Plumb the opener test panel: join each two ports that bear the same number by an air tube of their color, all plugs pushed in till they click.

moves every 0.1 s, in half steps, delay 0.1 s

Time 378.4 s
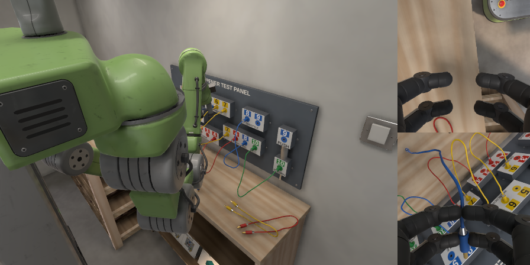C531 R501603459512586550488451586000t519491630i518505629m482511631r482488632e486607380 L455677480500600500415500448024t519520631i518480631m482480631r482520631e418625413

R561620408470518508500
R576618391471522511500 L504498493
R579620386468522511500 L510498487
R578622388464524514500 L519498476500498500500
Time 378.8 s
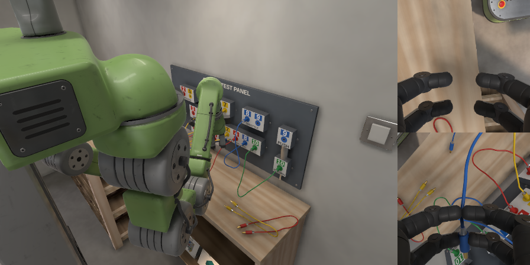C531 R515630439510595528504471596000t519491630i518505629m482511631r482488632e489617367 L456677479500600500415500448024t519520631i518480631m482480631r482520631e418625413

R577620390462524517500 L536500459500494500500
R577618390465522516500 L556500440500492500500
R575606393478522510500 L572500429500490500500
R570588402491520504500 L579500426500488500500
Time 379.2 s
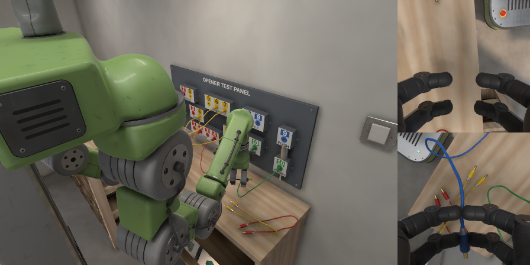C531 R531656415501600502522498598000t519491630i518505629m482511631r482488632e492621354 L465677469500600500417500444024t519520631i518480631m482480631r482520631e418626410

R550558427497514501500 L579500433501488498500
R528530456498510499500 L571502442499490497500
R511510481 L554502460498492499500
R503502495 L532502477498496499500
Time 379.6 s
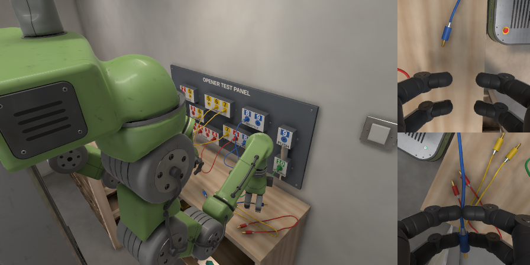C531 R541667401499600500532501595000t519491630i518505629m482511631r482488632e493629347 L482677455500600501422500438024t519520631i518480631m482480631r482520631e420628409

L515500490
hold
hold
Re490458489
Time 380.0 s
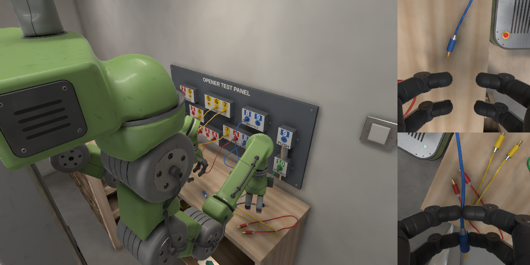C531 R541667401500600499532501595000t519491630i518505629m482511631r482488632e493629346 L485677454500600500423500437024t519520631i518480631m482480631r482520631e423628410

hold
hold
R498498499
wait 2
L503502495500502500500
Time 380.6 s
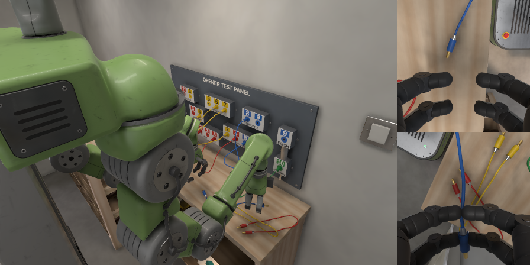C531 R541667401500600499532501595000t519491630i518505629m482511631r482488632e493629346 L485677454500600500423500437024t519520631i518480631m482480631r482520631e423628410

L508506491500508500500
L518514485500516500500
L528522477500524500500
L535532472501528498500
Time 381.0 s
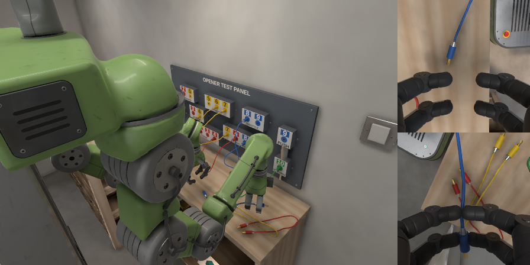C531 R541667401500600499532501595000t519491630i518505629m482511631r482488632e493629346 L488680451500600500417500444024t519520631i518480631m482480631r482520631e423629410

L535544472501530498500
L531550474500528500500
L524556479498524499500
L518556485499516497500
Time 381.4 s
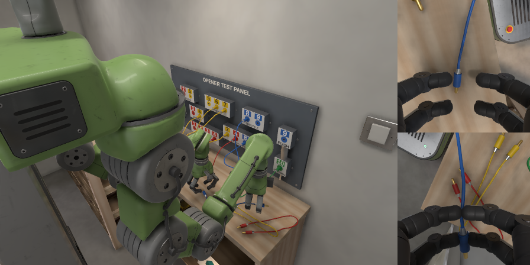C531 R541667401500600499532501595000t519491630i518505629m482511631r482488632e493629346 L495690446499600500407499462024t519520631i518480631m482480631r482520631e427630411

L511554490501508498500
L503542495
L501528498
L498514499
